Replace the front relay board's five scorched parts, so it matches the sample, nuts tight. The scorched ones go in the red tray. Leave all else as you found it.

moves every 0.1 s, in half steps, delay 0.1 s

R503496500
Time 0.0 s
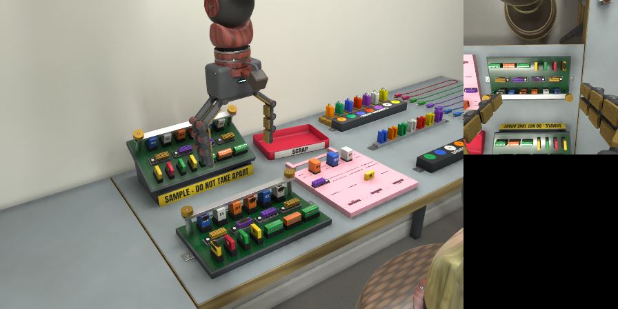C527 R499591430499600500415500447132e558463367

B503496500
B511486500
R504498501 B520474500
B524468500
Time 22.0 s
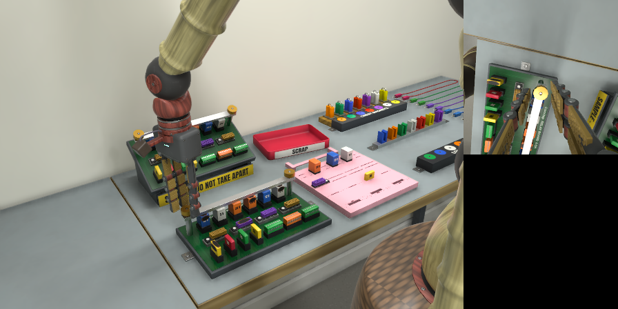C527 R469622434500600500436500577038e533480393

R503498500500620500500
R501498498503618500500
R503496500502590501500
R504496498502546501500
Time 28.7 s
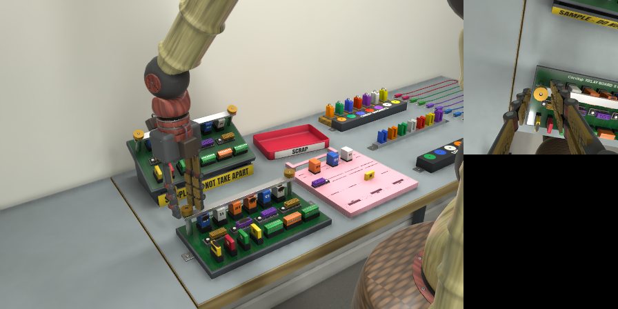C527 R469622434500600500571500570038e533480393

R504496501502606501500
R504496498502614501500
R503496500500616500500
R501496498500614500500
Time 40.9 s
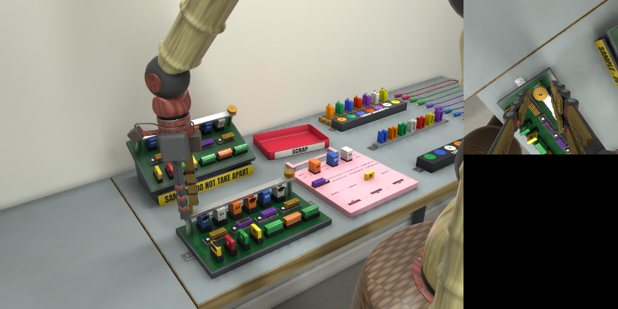C527 R469622434500600500502500600038e533480393

hold
hold
hold
hold
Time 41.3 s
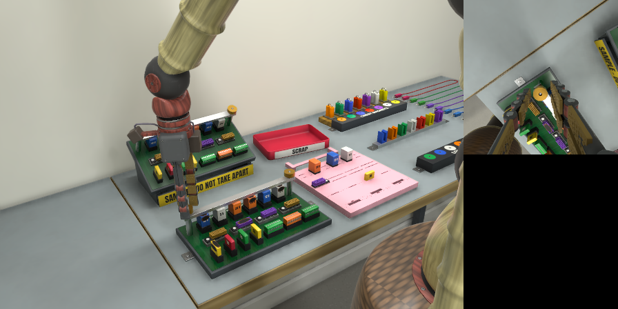C527 R469622434501600500503500600035e533480393

hold
hold
hold
hold
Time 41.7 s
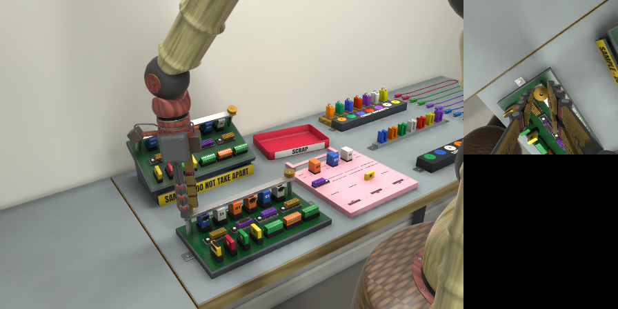C527 R469622434501600500502500600025e533480393

hold
R503496502502496501500
R503496502502464501500
R503496502499422502500
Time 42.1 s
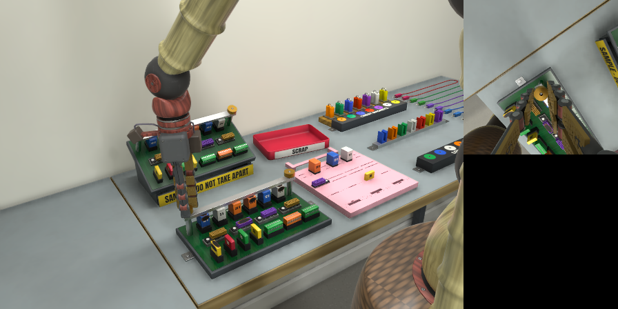C527 R469622434500600500500500600024e533480393

R503496502499394502500
R503496502499388502500
R502494501500386500500
R502494501500386500500
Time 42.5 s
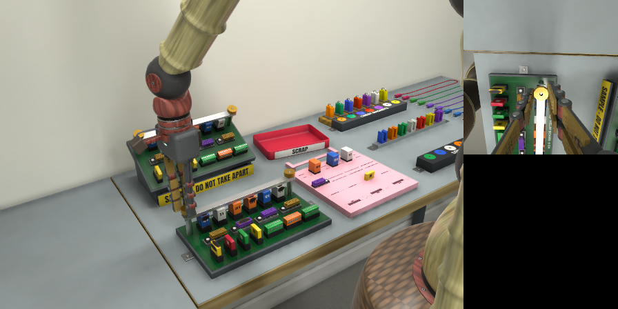C527 R469622434500600500436500577024e533480393

R502494501500384500500
R502494501499384502500
R502494501499384502500
R502494501499386502500
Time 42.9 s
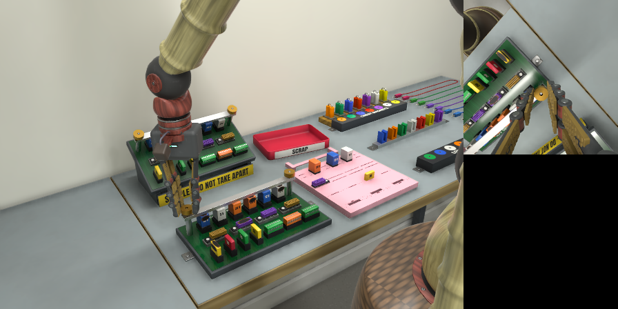C527 R469622434500600500400500508024e533480393

R502494501500386500500
R502494501500386500500
R502494501500386500500
R502494501500388500500
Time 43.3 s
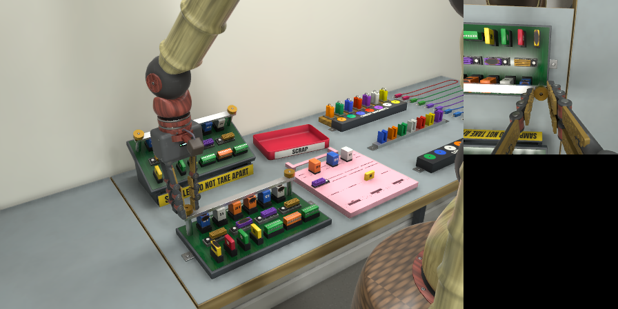C527 R469622434500600500424500435024e533480393

R500494500499386502500
R501494498497386500500
R501494498498386499500
R503494500500388500500
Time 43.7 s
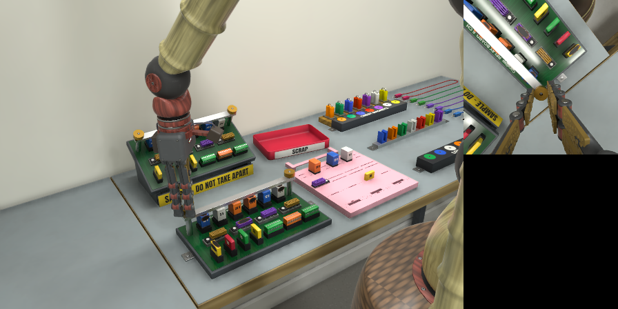C527 R469622434501600500492500400024e533480393

R503494500499386502500
R503494500497386500500
R503494500497386500500
R503494500497388500500
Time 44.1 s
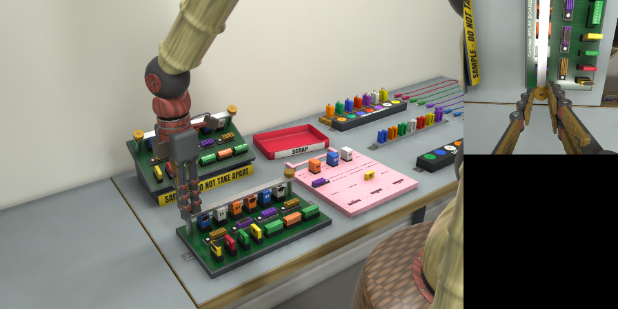C527 R469622434500600500565500424024e533480393

R503494500500386500500
R503492500500386500500
R503492500500386500500
R504490501500386500500
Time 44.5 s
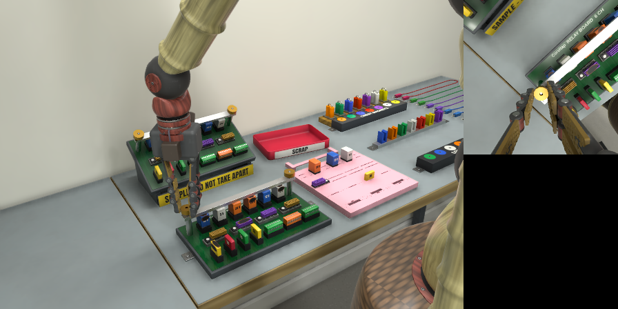C527 R469622434500600500598500483024e533480393

R504490501500386500500
R504488501498390499500
R504488501498422499500
R504490501500464500500
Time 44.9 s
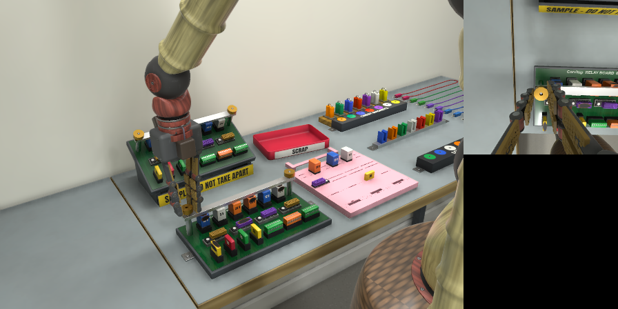C527 R469621434500600500577500563024e534480393

hold
hold
R503486500
R504472501
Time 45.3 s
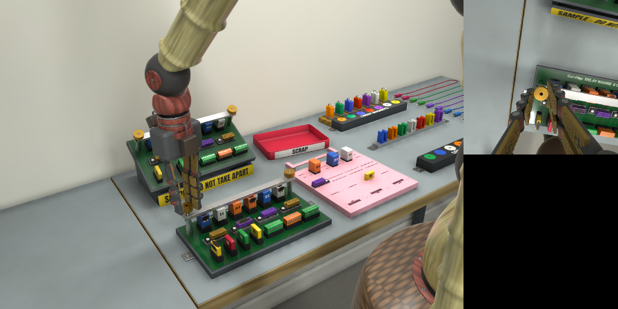C527 R469621434500600500572500569024e534479393

R504456505500508500500
R501452508500520500500
R497464520500550500500
R494486531500578500500
